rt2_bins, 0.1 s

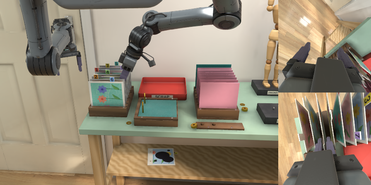R 310 60 140, -1 42 -91, 100 1 0, 16. L 410 333 147, 0 0 -100, 50 -87 0, 94. Base. Camera -773 -166 599, 90 13 -43, 12 -99 -4

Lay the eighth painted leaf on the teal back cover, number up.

0 128 128 127 128 128 128 212 128 128 128 128 128 128 0 128 128 128
